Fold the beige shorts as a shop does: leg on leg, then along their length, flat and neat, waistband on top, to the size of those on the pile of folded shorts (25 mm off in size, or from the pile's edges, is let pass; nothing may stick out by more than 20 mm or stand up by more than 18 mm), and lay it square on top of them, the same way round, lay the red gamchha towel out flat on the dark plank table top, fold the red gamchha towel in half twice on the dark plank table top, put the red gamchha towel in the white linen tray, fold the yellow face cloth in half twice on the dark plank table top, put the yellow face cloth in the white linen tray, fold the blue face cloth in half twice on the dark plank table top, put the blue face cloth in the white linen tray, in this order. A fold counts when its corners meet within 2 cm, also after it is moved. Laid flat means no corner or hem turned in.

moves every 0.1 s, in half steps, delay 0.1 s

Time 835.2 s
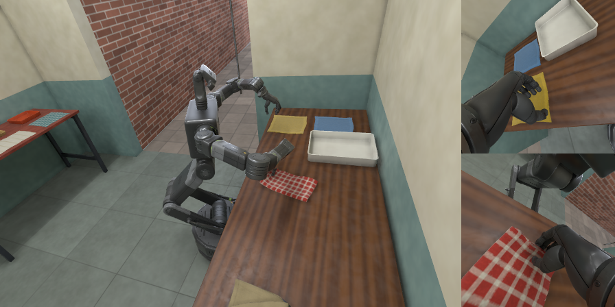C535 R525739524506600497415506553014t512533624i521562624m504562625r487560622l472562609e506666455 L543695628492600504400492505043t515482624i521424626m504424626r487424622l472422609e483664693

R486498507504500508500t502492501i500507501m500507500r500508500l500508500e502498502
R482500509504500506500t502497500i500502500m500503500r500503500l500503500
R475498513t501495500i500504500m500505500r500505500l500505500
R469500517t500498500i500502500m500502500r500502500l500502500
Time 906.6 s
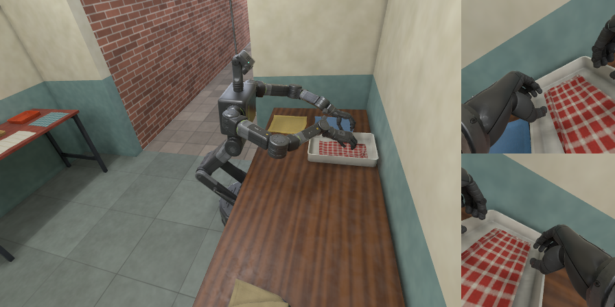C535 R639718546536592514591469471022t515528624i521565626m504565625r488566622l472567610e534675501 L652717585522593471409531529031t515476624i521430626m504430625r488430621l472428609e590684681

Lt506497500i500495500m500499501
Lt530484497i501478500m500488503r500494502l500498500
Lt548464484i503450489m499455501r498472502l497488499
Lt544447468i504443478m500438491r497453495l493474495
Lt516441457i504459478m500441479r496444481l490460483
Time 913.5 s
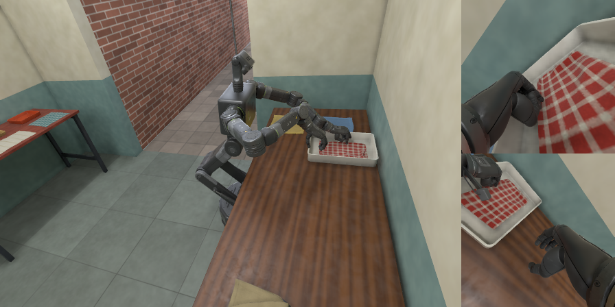C535 R587700527491600496599508486042t514518624i521575626m504575625r487576622l472578610e505655483 L653739582540591493413540528000t521456580i518452625m506456574r490460566l478461559e588694668

L512496498
L510498499
L510498499
L510498499
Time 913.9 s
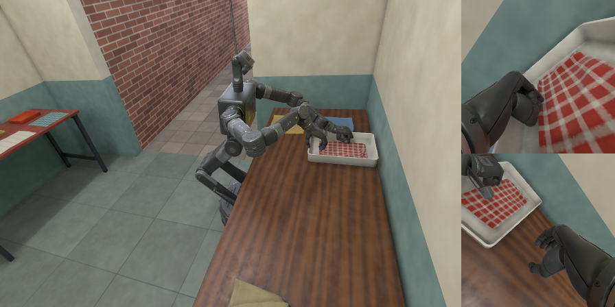C535 R587700527491600496599508486042t514518624i521575626m504575625r487576622l472578610e505655483 L655739581540591493413540528000t521456580i518452625m506456574r490460566l478461559e588694666

L512496498
L512498498
L510496499
L511498501
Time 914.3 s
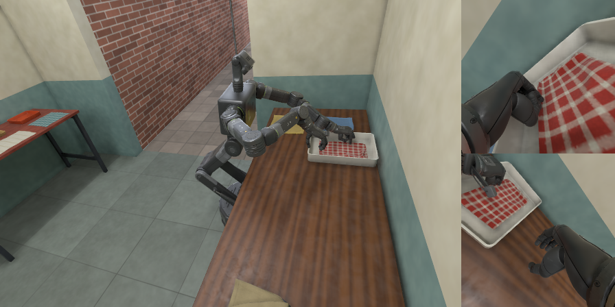C535 R587700527491600496599508486042t514518624i521575626m504575625r487576622l472578610e505655483 L658739580540591493413540528000t521456580i518452625m506456574r490460566l478461559e588693665

L510496499
L512498498
L512498498
L510498499
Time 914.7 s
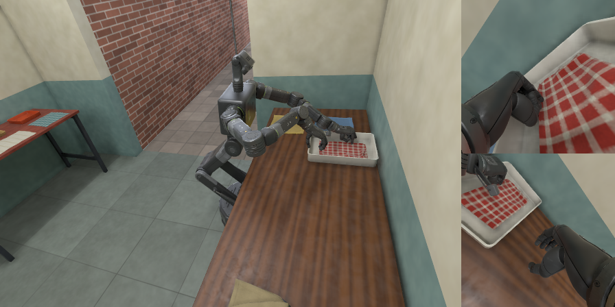C535 R587700527491600496599508486042t514518624i521575626m504575625r487576622l472578610e505655483 L660739580540591493413540528000t521456580i518452625m506456574r490460566l478461559e588693663

L510498499
L510498499
L511498501
L510496499
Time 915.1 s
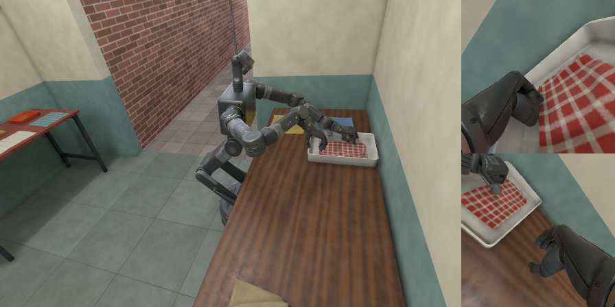C535 R587700527491600496599508486042t514518624i521575626m504575625r487576622l472578610e505655483 L663739579540591493413541528000t521456580i518452625m506456574r490460566l478461559e588693661

L512496498
L512498498
L510498499
L510498499
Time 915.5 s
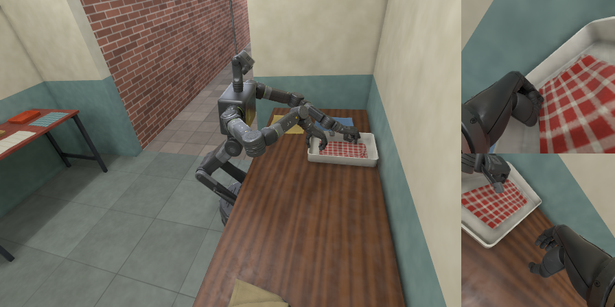C535 R587700527491600496599508486042t514518624i521575626m504575625r487576622l472578610e505655483 L665739578540591493413540528000t521456580i518452625m506456574r490460566l478461559e588692659

L510496499
L510496499
L510496499
L513498500
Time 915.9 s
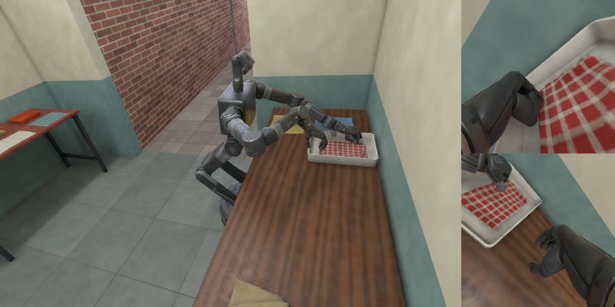C535 R587700527491600496599508486042t514518624i521575626m504575625r487576622l472578610e505655483 L667739578540591493413540528000t521456580i518452625m506456574r490460566l478461559e588692657

L513498500
L512498498
L510496499
L510496499
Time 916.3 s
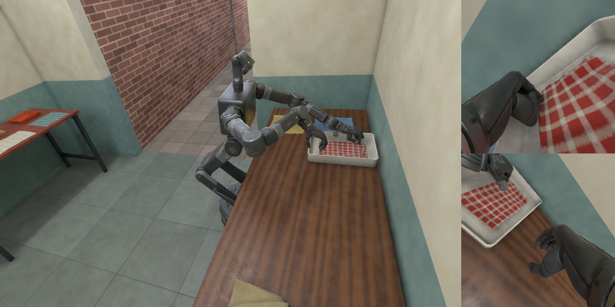C535 R587700527491600496599508486042t514518624i521575626m504575625r487576622l472578610e505655483 L670739577540591493413540528000t521456580i518452625m506456574r490460566l478461559e588692655

L511496501e502490487
L510498499
L510498499
L510498499
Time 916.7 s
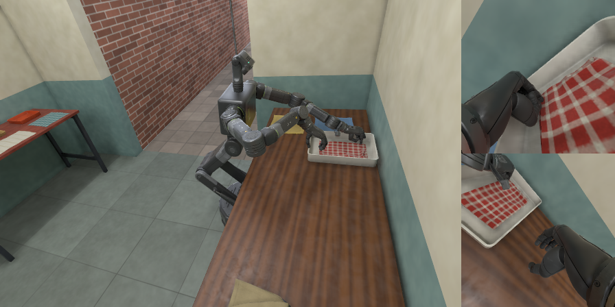C535 R587700527491600496599508486042t514518624i521575626m504575625r487576622l472578610e505655483 L672739577540591493413541528000t521456580i518452625m506456574r490460566l478461559e588690653

L513496500
L511496501
L506498500
hold
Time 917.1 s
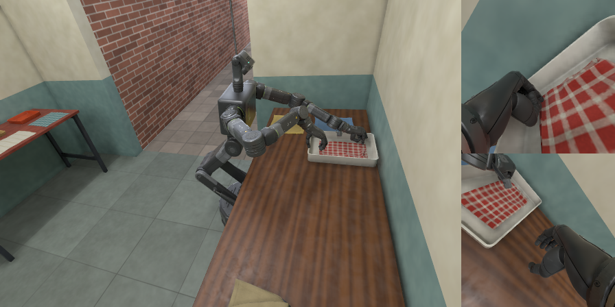C535 R587700527491600496599508486042t514518624i521575626m504575625r487576622l472578610e505655483 L675739576540591493413540528000t521456580i518452625m506456574r490460566l478461559e588690650

hold
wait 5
L499498504
L499500504
L499502503
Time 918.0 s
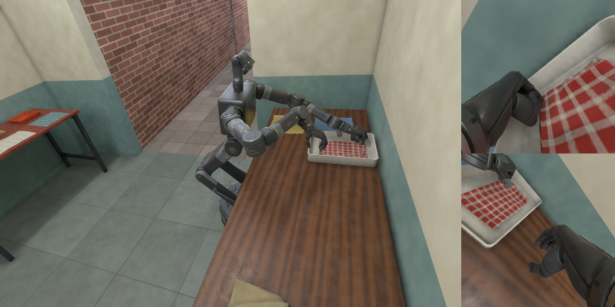C535 R587700527491600496599508486042t514518624i521575626m504575625r487576622l472578610e505655483 L675739576540591493413541528000t521456580i518452625m506456574r490460566l478461559e588690649

L498504501
L498504501
L499504503
hold
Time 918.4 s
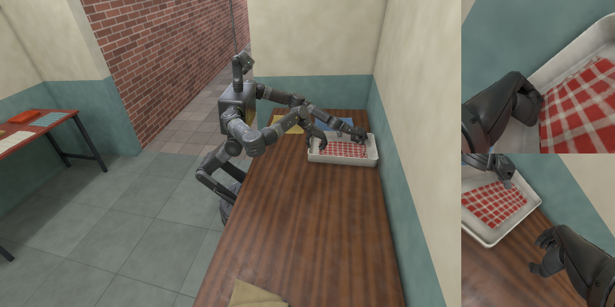C535 R587700527491600496599508486042t514518624i521575626m504575625r487576622l472578610e505655483 L675740576540591493413541528000t521456580i518452625m506456574r490460566l478461559e587690649

L499502503
Li499501500
hold
hold
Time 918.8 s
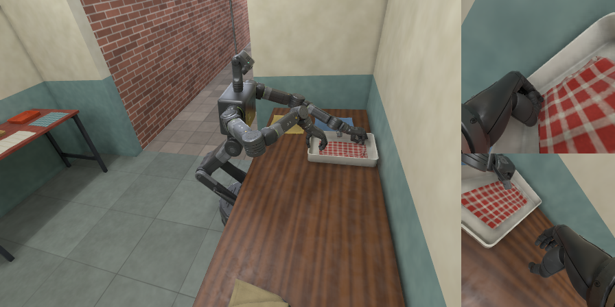C535 R587700527491600496599508486042t514518624i521575626m504575625r487576622l472578610e505655483 L675741576540591492413541528000t521456580i517452624m506456574r490460566l478461559e587690649

hold
L497488503
L497474503
L496462501i499499500
L493458498i500498501
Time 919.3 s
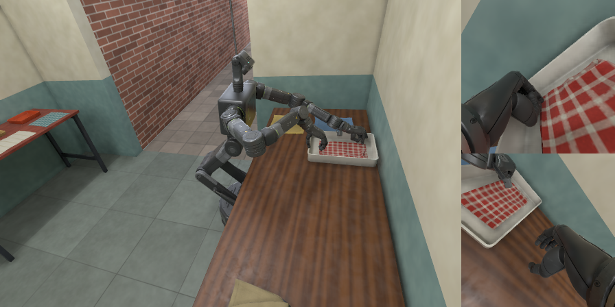C535 R587700527491600496599508486042t514518624i521575626m504575625r487576622l472578610e505655483 L675738576540591493413541528000t521456580i517454624m506456574r490460566l478461559e588690650

L485468492500502500500i500498501
L482482489498502501500
L476492483496502501500
L469496476494502502500
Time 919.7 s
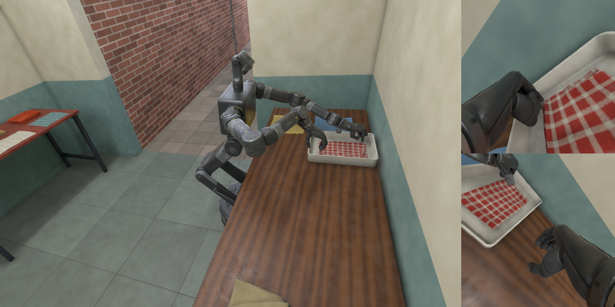C535 R587700527491600496599508486042t514518624i521575626m504575625r487576622l472578610e505655483 L672733574540591492413541529000t521456580i518452625m506456574r490460566l478461559e589688651

L461496469492504502500e499502498
L454496462490506503500
L451496457489506504500
L445498453487506504500
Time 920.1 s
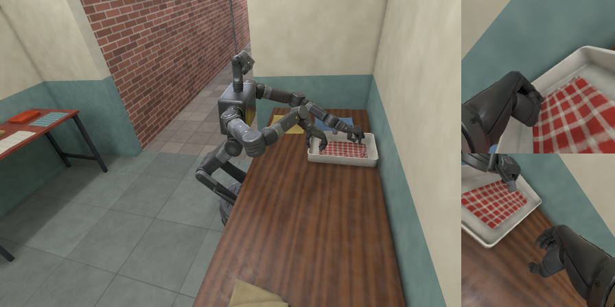C535 R587700527491600496599508486042t514518624i521575626m504575625r487576622l472578610e505655483 L665732567538591486413541529000t521456580i518453624m506456574r490460566l478461559e588688651

L451496457489504504500
L462496468490504503500
L478498484
L490498495
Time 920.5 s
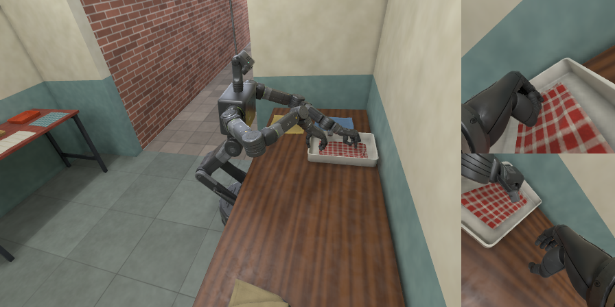C535 R587700527491600496599508486042t514518624i521575626m504575625r487576622l472578610e505655483 L656732559535591478413541529000t521456580i518453624m506456574r490460566l478461559e587691650

hold
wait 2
L500508494
L501518485
L509526476
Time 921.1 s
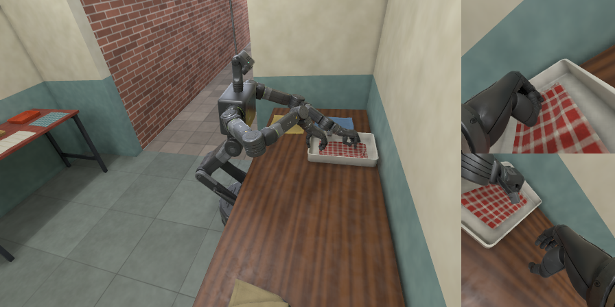C535 R587700527491600496599508486042t514518624i521575626m504575625r487576622l472578610e505655483 L656733558535591478413541529000t521456580i518453624m506456574r490460566l478461559e587692649

L519526473499498498500
L532520475
L541512478
L546502485
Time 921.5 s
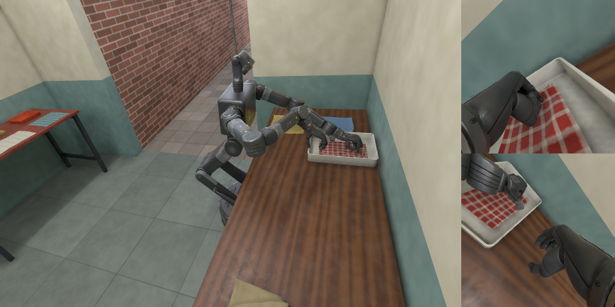C535 R587700527491600496599508486042t514518624i521575626m504575625r487576622l472578610e505655483 L659738552536591478413541528000t521456580i518453624m506456574r490460566l478461559e584693640

L542500487
L535490491
L516474499
L502456508
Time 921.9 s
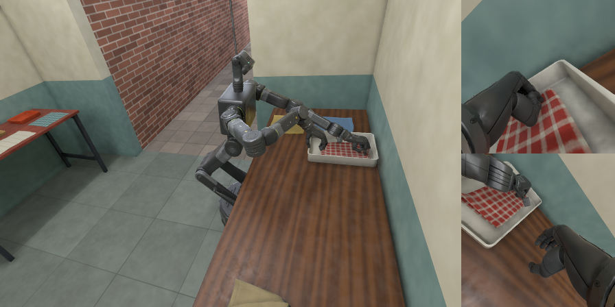C535 R587700527491600496599508486042t515518624i521575626m504575625r487576622l472578610e505655483 L668739549536591478413541528000t521456580i518453624m506456574r490460566l478461559e578688625

L494450514e531486545
L493446517e529480545
L489450518501500502500e529476543
L485454524503500503500
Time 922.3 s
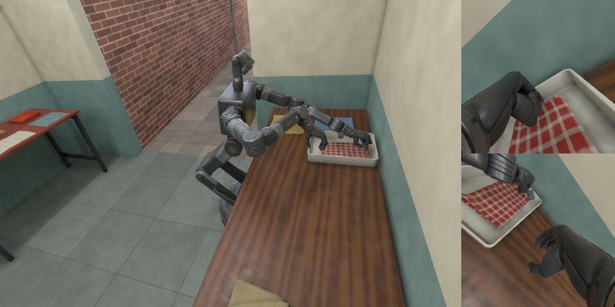C535 R587700527491600496599508486042t514518624i521575626m504575625r487576622l472578610e505655483 L668730550536591478413542528000t521456580i518453624m506456574r490460566l478461559e583685632

L484456530506498504500
L482456535506498504500
L481458540506498504500
L481460544506498504500
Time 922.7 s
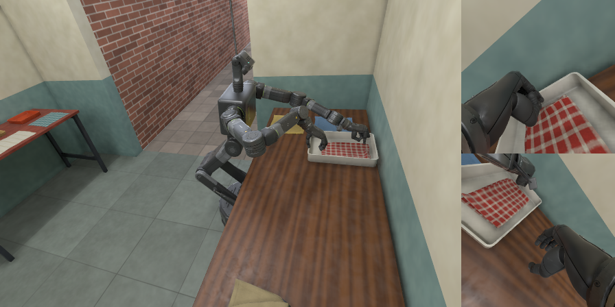C535 R587700527491600496599508486042t515518624i521575626m504575625r487576622l472578610e505655483 L665722556534592481412539528000t521456580i518453624m506456574r490460566l478461559e588682641

L479462547506498506500
L477464547506500506500
L478466549506500506500
L476468550506498506500e511476547
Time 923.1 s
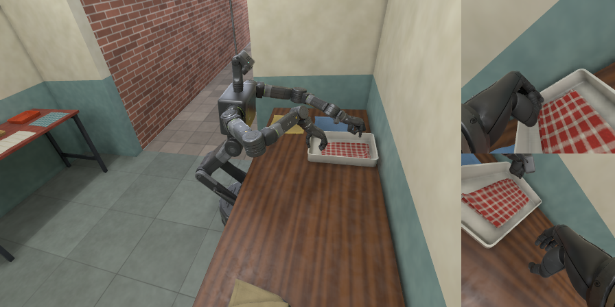C535 R587700527491600496599508486042t515518624i521575626m504575625r487576622l472578610e505655483 L661715564531594485411534529000t521456580i518453624m506456574r490460566l478461559e591679651

L476470550506498506500
L476470550508498506500
L475474548506498506500
L475476546506500506500
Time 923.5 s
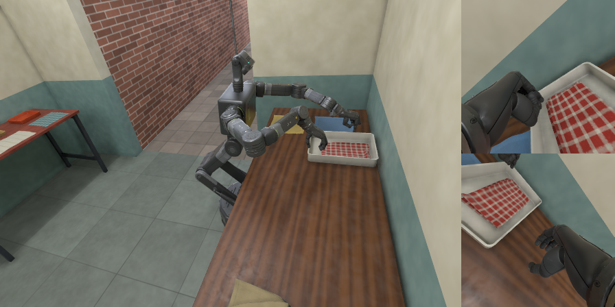C535 R587700527491600496599508486042t515518624i521575626m504575625r487576622l472578610e505655483 L657709574528595490409530529000t521456580i518453624m506456574r490460566l478461559e593675661

L475478546504500507500
L474480544504500505500
L474482544504500505500
L474482544504500505500
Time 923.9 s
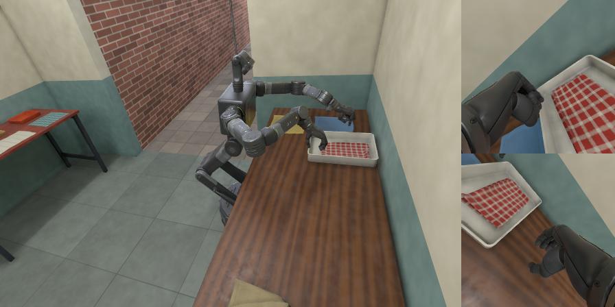C535 R587700527491600496599508486042t514518624i521575626m504575625r487576622l472578610e505655483 L652705582524597493408525530000t521456580i518453624m506456574r490460566l478461559e593673669

L474482544504500505500
L472482543504500505500
L472482543504500505500
L470482545504498505500
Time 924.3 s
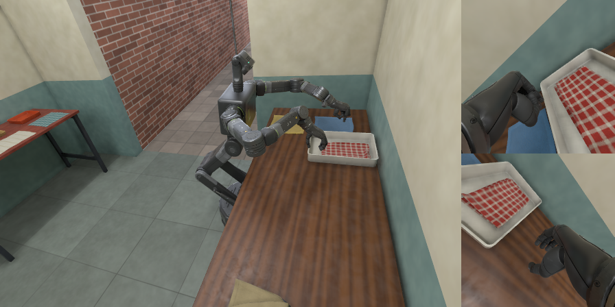C535 R587700527491600496599508486042t515518624i521575626m504575625r487576622l472578610e505655483 L647702591521598495407522530000t521456580i518453624m506456574r490460566l478461559e593671677

L470484545504498505500e493484538
L468484544504500505500
L468486544504500505500
R499498503 L467488546504500505500
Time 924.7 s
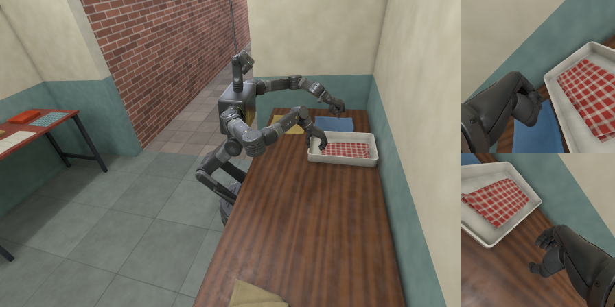C535 R587700527491600496599508486042t515518624i521575626m504575625r487576622l472578610e505655483 L641699599518598498406518530000t521456580i518453624m506456574r490460566l478461559e591669685

L467488546504500505500
L467488546504500505500
L466490545504500505500
L464492545502500506500
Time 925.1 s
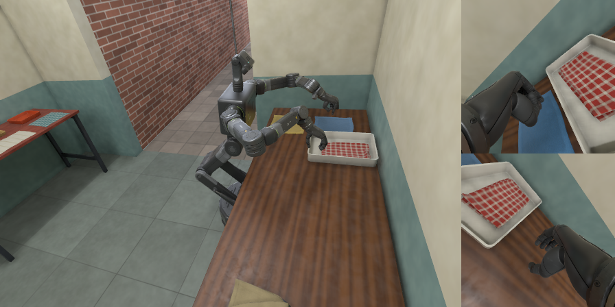C535 R587700527491600496599508486042t515518624i521575626m504575625r487576622l472578610e505655483 L634697608515599500406514531000t521456580i518453624m506456574r490460566l478461559e589668693

L465492547502500506500
L466494545502500506500
L472496536504500505500
L479498526
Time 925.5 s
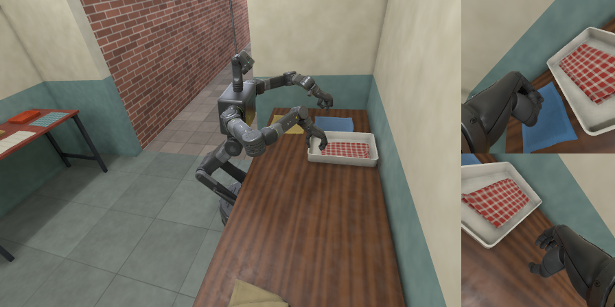C535 R587700527491600496599508486042t515518624i521575626m504575625r487576622l472578610e505655483 L628696617512599501405511531000t521456580i518453624m506456574r490460566l478461559e586667701

L489498512
hold
hold
hold
hold
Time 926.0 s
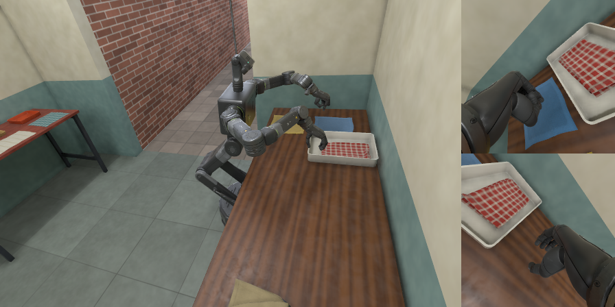C535 R587700527491600496599508486042t515518624i521575626m504575625r487576622l472578610e505655483 L625696620510599502405509531000t521456580i518453624m506456574r490460566l478461559e584667704

hold
L497498499
hold
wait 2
L498504488501500502500e506494492
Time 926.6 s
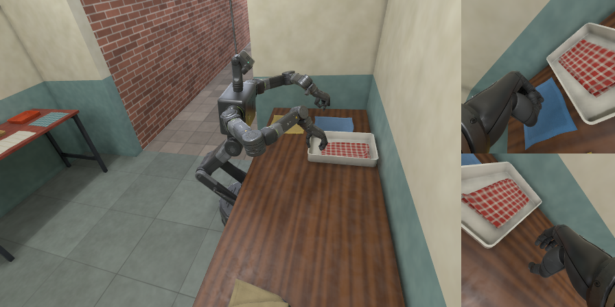C535 R587700527491600496599508486042t515518624i521575626m504575625r487576622l472578610e505655483 L625696620510599503405509531000t521456580i518453624m506456574r490460566l478461559e584667703

L498512473501500504500
L499524456502500506500
L499534446502498506500
L498540442502500506500
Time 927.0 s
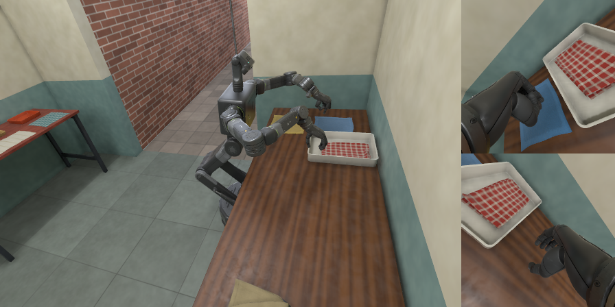C535 R587700527491600496599508486042t515518624i521575626m504575625r487576622l472578610e505655483 L625700614507600503405506531000t521456580i518453624m506456574r490460566l478461559e587667699

L496542442502500506500
L497544446502500506500
L499546450
L497548453499500503500
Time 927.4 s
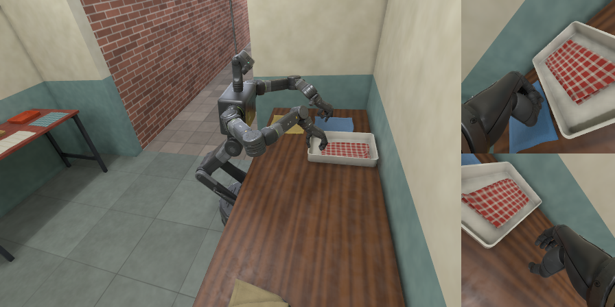C535 R587700527491600496599508486042t515518624i521575626m504575625r487576622l472578610e505655483 L625709603503600505405501531000t521456580i518453624m506456574r490460566l478461559e590671688

L498550454499500503500
L499552458e506520458
L497556459
L498556461
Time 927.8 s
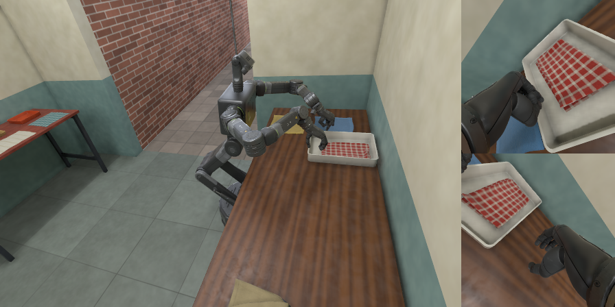C535 R587700527491600496599508486042t515518624i521575626m504575625r487576622l472578610e505655483 L625719594501600505405500531000t521456580i518453624m506456574r490460566l478461559e592676679

L499558463
L500562473
L497564484
L494554496
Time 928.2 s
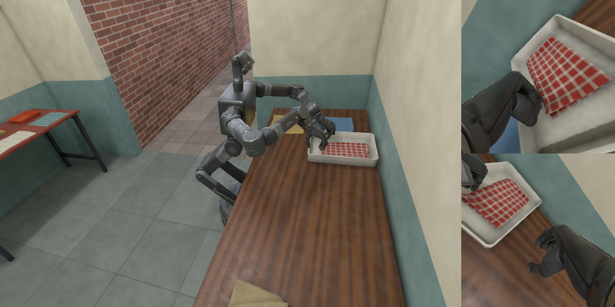C535 R587700527491600496599508486042t514518624i521575626m504575625r487576622l472578610e505655483 L625731587502600505405500531000t521456580i518453624m506456574r490460566l478461559e592681672

L492540502
L495520504
hold
L499498503
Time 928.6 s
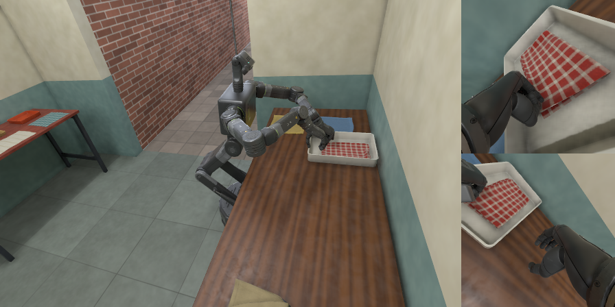C535 R587700527491600496599508486042t515518624i521575626m504575625r487576622l472578610e505655483 L624739586502600505405500531000t521456580i518453624m506456574r490460566l478461559e590686671

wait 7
L491498505501500502500e503492501
L480498509502500506500
L470496512502500506500
L466498511502500506500
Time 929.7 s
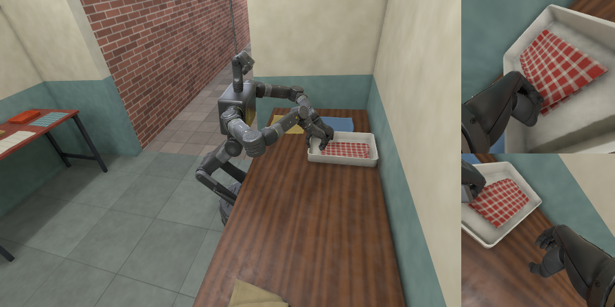C535 R587700527491600496599508486042t515518624i521575626m504575625r487576622l472578610e505655483 L622739587500600505405499531000t521456580i518453624m506456574r490460566l478461559e591685672

L468498510502500506500
L473498509
L483492505500500500500
L490484503499500496500
